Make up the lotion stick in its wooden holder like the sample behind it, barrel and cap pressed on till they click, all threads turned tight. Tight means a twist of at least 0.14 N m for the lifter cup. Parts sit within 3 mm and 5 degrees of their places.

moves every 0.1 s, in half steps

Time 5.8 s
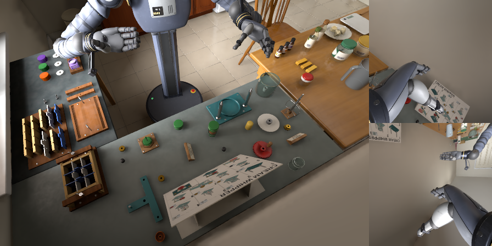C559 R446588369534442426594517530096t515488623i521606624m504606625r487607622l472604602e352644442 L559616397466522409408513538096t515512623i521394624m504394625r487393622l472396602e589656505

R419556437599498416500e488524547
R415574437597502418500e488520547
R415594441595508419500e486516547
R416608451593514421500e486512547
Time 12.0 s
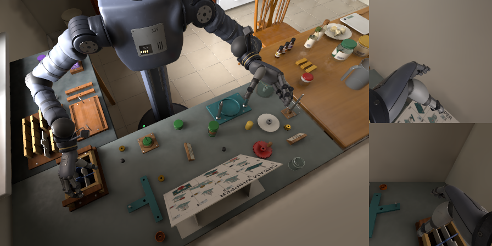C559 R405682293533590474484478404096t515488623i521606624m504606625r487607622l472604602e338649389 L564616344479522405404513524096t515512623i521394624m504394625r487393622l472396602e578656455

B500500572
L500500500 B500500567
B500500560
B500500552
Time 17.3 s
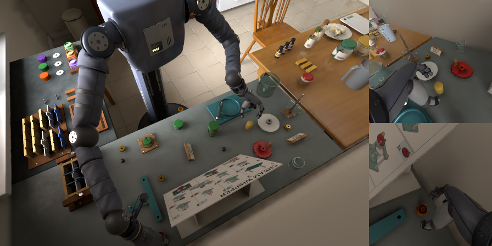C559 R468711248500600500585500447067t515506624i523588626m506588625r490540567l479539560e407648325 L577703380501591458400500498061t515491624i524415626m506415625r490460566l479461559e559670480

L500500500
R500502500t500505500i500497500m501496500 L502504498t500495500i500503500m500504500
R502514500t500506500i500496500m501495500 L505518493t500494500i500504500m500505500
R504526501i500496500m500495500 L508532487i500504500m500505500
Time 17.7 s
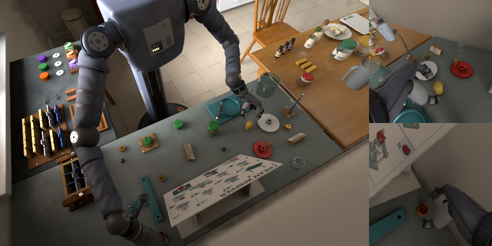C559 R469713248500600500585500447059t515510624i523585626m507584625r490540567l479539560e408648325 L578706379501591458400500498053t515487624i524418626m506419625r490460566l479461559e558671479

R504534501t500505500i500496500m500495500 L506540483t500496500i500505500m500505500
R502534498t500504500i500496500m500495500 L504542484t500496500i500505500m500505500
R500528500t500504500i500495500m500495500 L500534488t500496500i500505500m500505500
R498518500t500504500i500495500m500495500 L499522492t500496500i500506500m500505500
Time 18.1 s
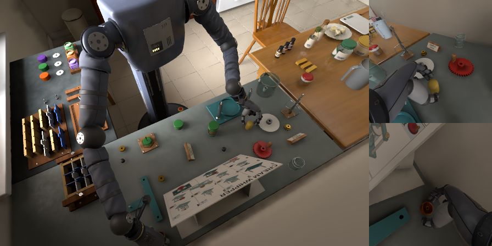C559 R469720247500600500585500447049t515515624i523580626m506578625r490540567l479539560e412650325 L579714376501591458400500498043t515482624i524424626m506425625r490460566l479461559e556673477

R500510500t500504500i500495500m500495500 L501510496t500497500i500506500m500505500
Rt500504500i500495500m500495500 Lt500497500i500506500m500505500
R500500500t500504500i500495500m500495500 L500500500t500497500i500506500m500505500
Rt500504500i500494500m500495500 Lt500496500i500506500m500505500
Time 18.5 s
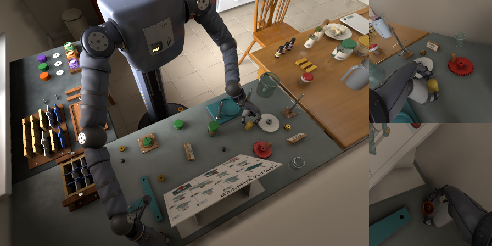C559 R469721247500600500585500447039t515519624i523574626m506573625r490540567l479539560e413651326 L579715375501591458400500498034t515479624i524431626m506430625r490460566l479461559e555674476

Rt500504500i500494500m500495500 Lt500496500i500506500m500505500
Rt499504500i500494500m500495500 Lt500496500i500506500m500505500
Rt500499500i500499500m500495500 Lt500501500i500502499m500505500
Rt500504499i500498499m500499499r500500499 Lt500495499i499503499m500502499r500500499
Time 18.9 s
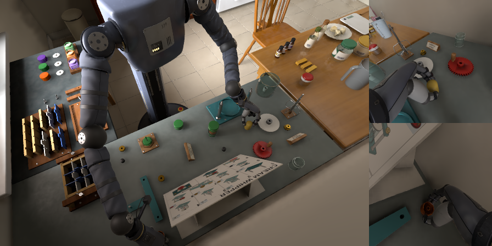C559 R469721247500600500585500447034t515520625i523569626m506567626r490540567l479539560e413651326 L579715375501591458400500498028t515479625i524436626m506436626r490460566l479461559e555674476

Rt501510498i500496498m500497498r500500497l500501498 Lt501488498i499505498m500503498r500500497l500499498
Rt501516497i499493498m500496498l500500497 Lt501483496i499507498m500504497l501500497
Rt501515497m500494498r500500497 Lm500505498r500500497l501499497
Ri499492499r500500497l501500497 Li499508498m499507498r500500497l501499498
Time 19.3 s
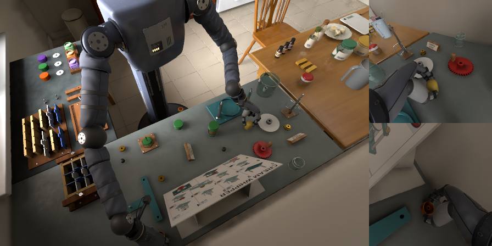C559 R469721247500600500585500447031t515522624i523569625m507568625r490540563l479539557e413651326 L579715375501591458400500498025t515475624i524436625m507434625r490460563l479460556e555674476

R500494500r500500497 L500494500t501486497r500500497l500500498
R500476500500498500500r500500497l501501498 L500474500i499509498r500500497l500500498e512490500
R498452504r500500497l500500498 L501452496500502500500
R486430516500496500500 L494430483500506500500r500499497l500499498
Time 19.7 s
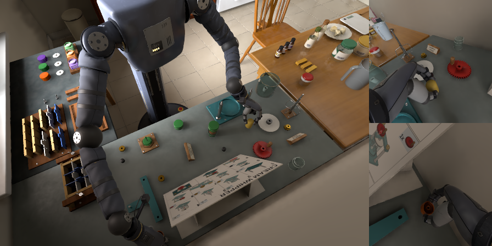C559 R469713248500600500585500448031t515522624i524569626m507568625r490540560l479540554e410649325 L579708375500591458400500499025t515476624i524437626m506435625r490460560l479460554e557672476

R472420531500496500500t502514497i499492498r500501497l500500498 L486416468500508500500
R458422545500496500500 L476416449500508500500
R451428556502494500500 L470424434500506500500i498507498r499499498l500499498e510494419
R455434569502494500500r500501499l500501499 L469428427500506500500
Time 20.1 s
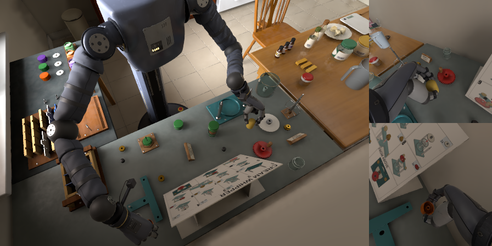C559 R461699257500600499587500451031t515522624i524569626m507568625r490541557l479540552e389643328 L574692364498591458400500504025t515476624i524438626m506435625r490459557l478459552e560671463

R468440579502494500500 L471428426500508500500
R489450589502494498500 L471428428500508500500r500498499
R510460598502494498500r499501499l500501499 L471428430500508500500
R526470598502494500500 L472432432500506500500
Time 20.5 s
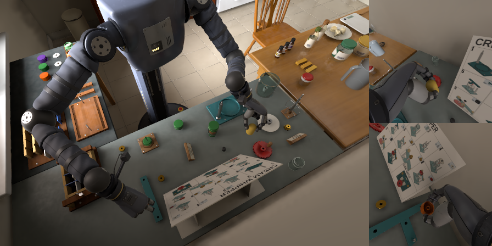C559 R457687276500600499589500454031t515522624i524569626m507568625r490542557l478541551e372633333 L567676348496591458400500510025t515476624i523437626m506435625r490457556l478458551e559667443

R538476596502494500500 L476440438500506500500e495468425
R546484597502494500500 L482454451e499470443
R549486593500494500500 L488466468498502500500
R549490587500494498500 L494482485498502500500
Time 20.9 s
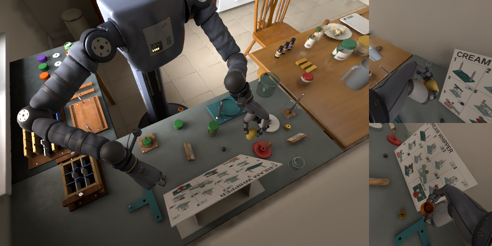C559 R468683299500600499591500459031t515522624i524569626m507568625r490542556l478541551e370631335 L563665337495591458401500513025t515476624i523437626m506435625r490457556l478458551e559661429

R548492579
R539494561502498500500
R527496540502496500500
R514498520
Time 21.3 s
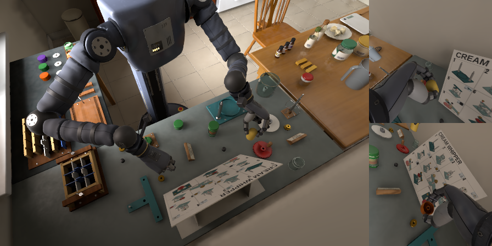C559 R475682311500600500592500461031t515522624i524569626m507568625r490542556l478541551e374636334 L563665337495591458401500514025t515476624i523437626m506435625r490457556l478458551e558661429

hold
hold
hold
hold
B500500504
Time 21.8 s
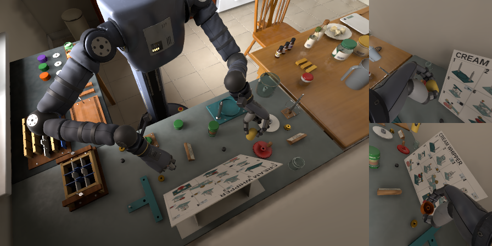C559 R475682311500600500592500461031t515522624i524569626m507568625r490542556l478541551e374637334 L563665337495591458401500513025t515476624i523437626m506435625r490457556l478458551e558661429

B500500507
B500500507
B494500503
B480500500
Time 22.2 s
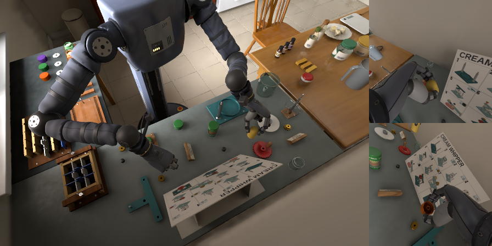C559 R477682313500600501593500463031t515522624i524569626m507568625r490542556l478541551e375636333 L564665339495591458401500512025t515476624i523437626m506435625r490457556l478458551e558661431

L496496503500500500500 B467500500
B462500500
B468500500
B482500500
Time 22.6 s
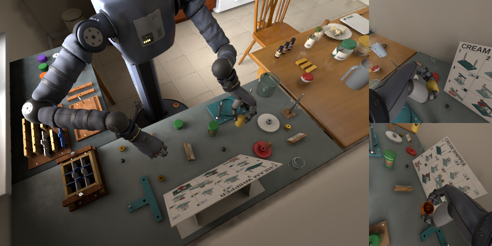C559 R467681325501600500593499463031t515522624i524569626m507568625r490542556l478541551e366636345 L554663352495590457401501512025t515476624i523437626m506435625r490457556l478458551e549661442

B495500496
B501500485
B502500472
R494498503 L494494501 B501500459
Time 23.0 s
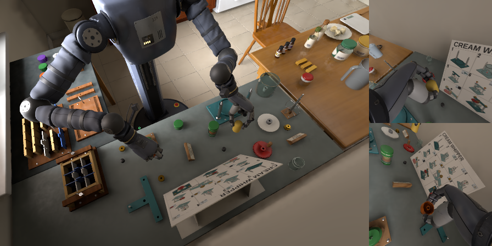C559 R462682323500600501591500459031t515522624i524569626m507568625r490542556l478541551e361637349 L550665346493591458401500516025t515476624i523437626m506435625r490457556l478458551e547661439

B500500448
R496500501500502500500 L496498499 B499500439
B499500433
B500500429
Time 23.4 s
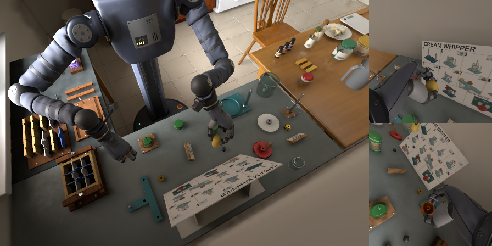C559 R433682323500600500580500440031t515522624i524569626m507568625r490542556l478541551e342636366 L524665327485591461407500536025t515476624i523437626m506435625r490457556l478458551e542661420

R498498502 B500500426
L498498502 B500500426
B500500428
B500500434
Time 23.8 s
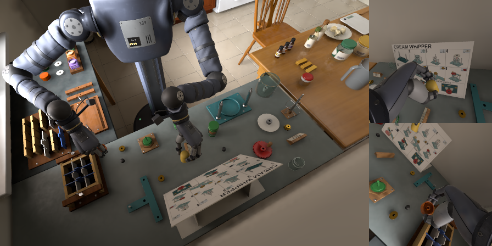C559 R403682328500600500565500424031t515522624i524569626m507568625r490542556l478541551e324636391 L493664312476591465417500556025t515476624i523437626m506435625r490457556l478458551e531661399

B500500441
B500500450
B500500460
R502500498 L504500501 B500500472
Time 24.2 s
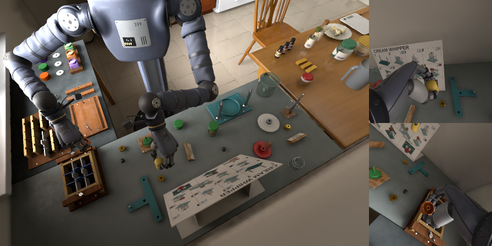C559 R385682336500600500553500415031t515522624i524569626m507568625r490542556l478541551e315636410 L471664306472591469426500567025t515476624i523437626m506435625r490457556l478458551e521661385

B500500486
R504500499t503514497r500501500 L506500501
hold
hold
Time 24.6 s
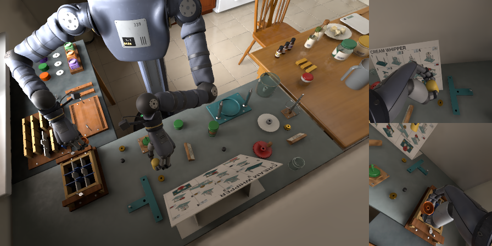C559 R384682336500600500552500415031t517522624i524569626m507567625r490543556l478541551e314637413 L470664306471591469427500568025t515476624i523437626m506435625r490457556l478458551e520661384

hold
hold
R520504505500486500500
R541508511500470500500
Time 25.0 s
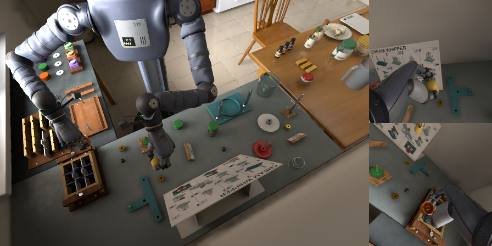C559 R387683337500600500558500419031t517522624i524569626m507567625r490543556l478541551e315637412 L470664306471591469427500568025t515476624i523437626m506435625r490457556l478458551e520661384

R560512516500456500500
R574514520500446500500
R584516523500438500500t500514497m499495499
R588516523500436500500
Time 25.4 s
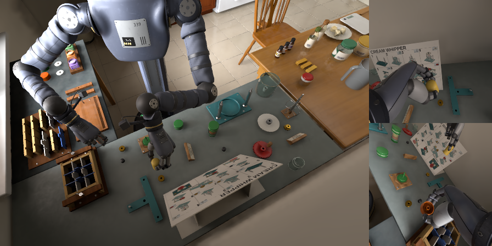C559 R403686341500600500587500450031t516522624i524569626m506567625r490543556l478541551e321644405 L470664306471591469427500568025t515476624i523437626m506435625r490457556l478458551e520661384

R588518523500436500500
R588518523500436500500
R589516525500436498500
R593514526500440498500
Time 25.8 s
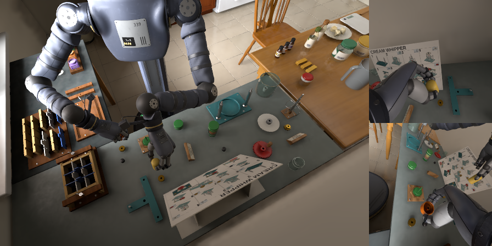C559 R423690347500600500600500497031t516522624i524569626m506567625r490543556l478541551e334652392 L470664306471591469427500568025t515476624i523437626m506435625r490457556l478458551e520661384

R594514524500444500500
R592514524500446500500
R580524522500446500500
R562534516498450500500
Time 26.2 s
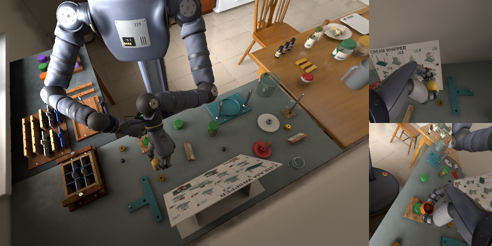C559 R442695352499600500593500538031t516522624i524569626m506567625r490543556l478541551e353657381 L470664306471591469427500568025t515476624i523437626m506435625r490457556l478458551e520661384

R537536509498462498500
R514534504500474498500
R502520502500488500500
hold
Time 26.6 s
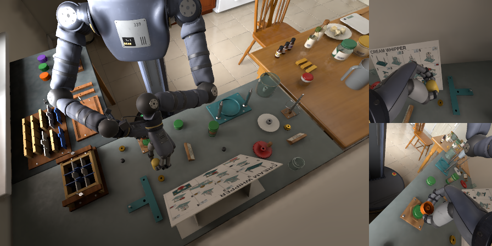C559 R445700353500600500585500553031t516522624i524569626m506567625r490543556l478541551e360658378 L470664306471591469427500568025t515476624i523437626m506435625r490457556l478458551e520661384

R500500500500500500500
hold
R500500500
hold
R502502500
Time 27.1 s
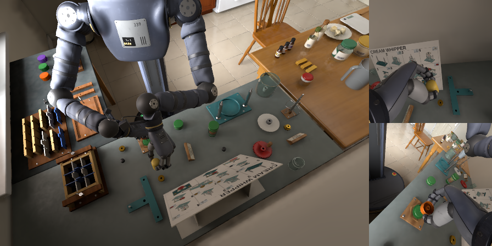C559 R445700353500600500585500553031t516522624i524569626m506567625r490543556l478541551e360658378 L470664306471591469427500568025t515476624i523437626m506435625r490457556l478458551e520661384

R506506499
R506508499500500498500
R504510501 Lt500486497
R500510500
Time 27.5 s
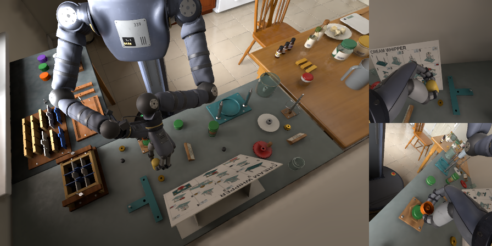C559 R447702353501600500585499553031t516522624i524569626m506567625r490543556l478541551e361659378 L470664306471591469427500568025t515476624i523437626m506435625r490457556l478458551e520661384

R498512500
R500512500
R500510502
R500510500
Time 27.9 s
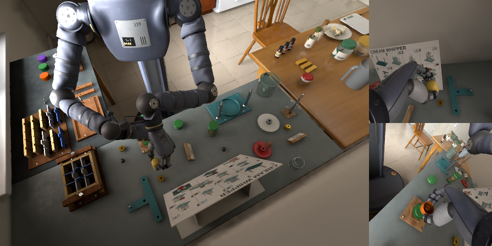C559 R446705353501600500585499553031t516522624i524569626m506567625r490543556l478541551e361660379 L470664306471591469427500568025t514476624i523437626m506435625r490457556l478458551e520661384

R500510500
R500508500
R500500500
hold
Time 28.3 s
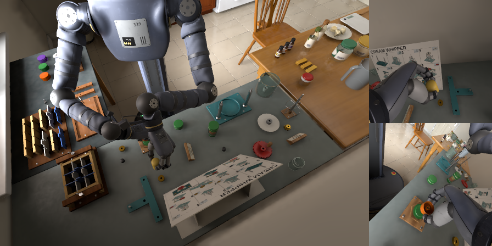C559 R446705353501600500585499553031t516522624i524569625m506567625r490543556l478541551e361660379 L470664306471591469427500568025t514476624i523437626m506435625r490457556l478458551e520661384

hold
hold
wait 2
R498502502500504502500t500515497i498491498m501495498
R496502501498510502500t500517496i498490497m501494498
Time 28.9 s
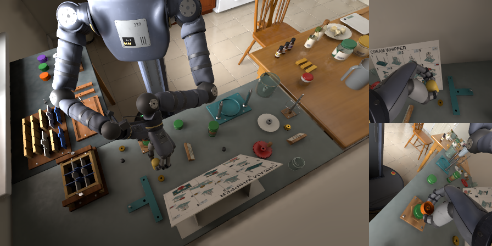C559 R446705353500600500586500551031t515522624i523569625m506567625r490543556l478541551e361660379 L470664306471591469427500568025t514476624i523437626m506435625r490457556l478458551e520661384

R496504501498518502500t501517496
R496506501500530500500
R498506502500550500500
R498506502500566500500 Lt502485496m501507497
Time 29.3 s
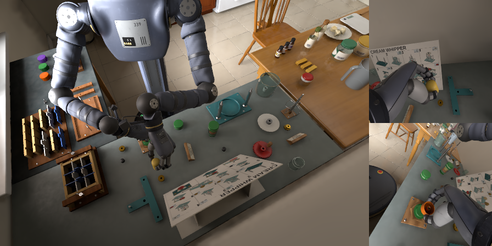C559 R446705353500600499597500523030t513523624i523568625m507568625r490543556l478541551e357662383 L470664306471591469427500568025t514476624i523437626m506435625r490457556l478458551e520661384

R498506502500580500500t505517496i499491498
R498506502502588500500
R498506502502592500500
R500506502500592500500
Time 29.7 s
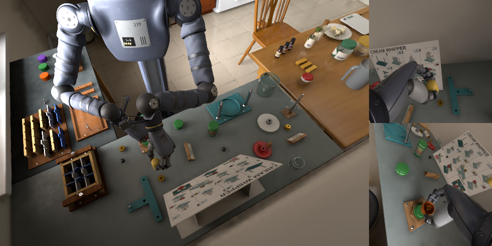C559 R446705352500600500591500459030t514523624i524569625m507568625r490543556l478541551e352668394 L470664306471591469427500568025t515476624i523437626m507435625r490457556l478458551e520661384

R499506504500592500500e536558565
R499506504500592502500
R502506502500592502500
R502506502500592500500t505516497
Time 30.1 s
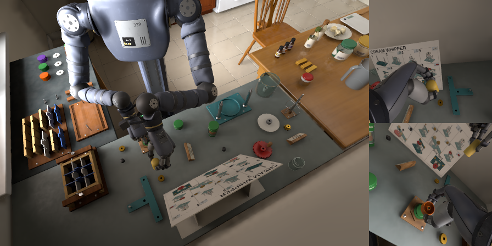C559 R446706352500600500545500410030t514523624i524569625m507568625r490543556l478541551e363680406 L470664306471591469427500568025t515476624i523437626m507435625r490457556l478458551e520661384

R502506502500594500500
R502506502500594502500
R502506502502592502500t506517496m499493498e601518527
R502506502502586502500
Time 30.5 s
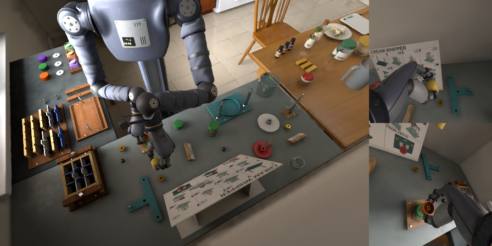C559 R445706353500600501477501403030t515522624i523569625m506567625r490543556l478541551e383686415 L470664306471591469427500568025t515476624i523437626m507435625r490457556l478458551e520661384

R502506500500554502500
R504504501500520500500
R502504500500504500500
hold
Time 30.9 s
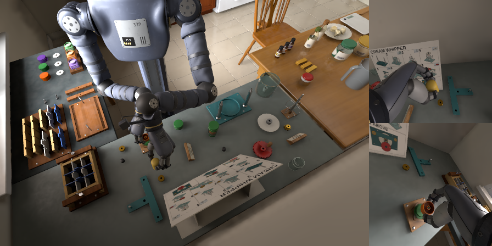C559 R445706353500600500462500408030t516523624i523569625m506567625r490543556l478541551e391687417 L470664306471591469427500568025t515476624i523437626m507435625r490457556l478458551e520661384

Rt503513497i499492498m500495498
R502502500502498500500t501504499i500497499m500499499 Lt503485497
R502500500502494500500t500499500i500501500m500501500
R502500500500482500500t500498500i500502500m500502500
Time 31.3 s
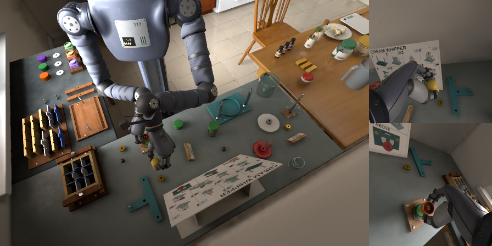C559 R446706353500600501466501406033t516521624i524570625m506568625r490543556l478541551e391687416 L470664306471591469427500568025t516476624i524437626m507435625r490457556l478458551e520661384

R502500500500464500500t500497500i500503500m500503500
R500502500500434500500t500497500i500504500m500504500e424492482
R498500500500406500500i500503500
R498500500500394498500t499500500m500504500r500498502l500499501
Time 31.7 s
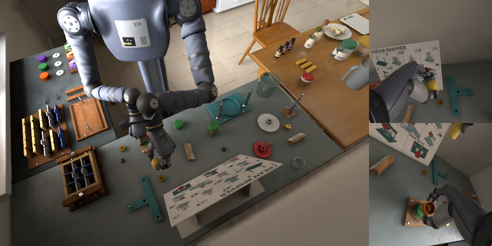C559 R446706353499600500521501402040t516518624i524574625m506572625r490543556l478541551e376685413 L470664306471591469427500568025t516476624i524437626m507435625r490457556l478458551e520661384

R500498500500392498500r500499504l501498505
R500498500500392498500l500499504
R500498500500392498500r500499506l500499503
R500498500500392498500l501499504
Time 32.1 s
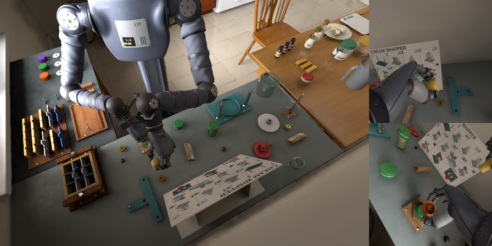C559 R446706353498600499586501449041t515519624i524574625m506575625r490541562l478539555e356674401 L470664306471591469427500568025t516476624i524437626m507435625r490457556l478458551e520661384

R498498498502392498500r500499505l501499504 Lt500485497
R498498498502392498500i500501500m501500500r500500502
R500498498500392498500r500500502
R502498500500390498500l500500501
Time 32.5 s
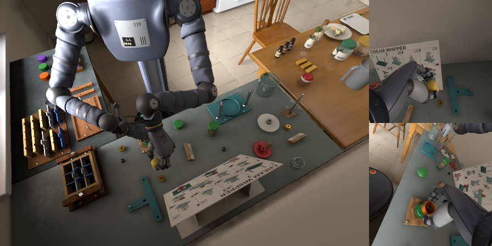C559 R445706353499600499596501528041t515519624i524575625m507575625r490540566l479539559e354662385 L470664306471591469427500568025t515476625i524437626m507435625r490457556l478458551e520661384

R502498500502390500500
R502498500502392500500
R502498500502392500500
R500498500500390500500
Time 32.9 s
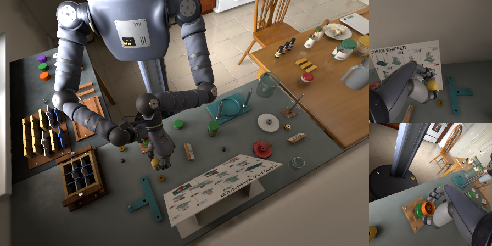C559 R446706353500600499545500590041t515519624i524575625m507575625r490540566l478539559e370655372 L470664306471591469427500568025t515476625i524437626m507435625r490457556l478458551e520661384

R502498500500398500500e580456454
R502500500502438502500
R498500498500478502500
R498500500
